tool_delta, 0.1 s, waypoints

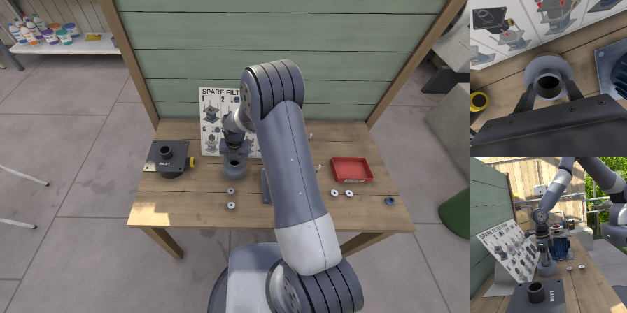R -2 734 505, 0 100 -1, 99 0 -12, 54. Base. Camera 800, 0 81 59, 100 0 0

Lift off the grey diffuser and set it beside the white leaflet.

R500500502500500500490 B500500500
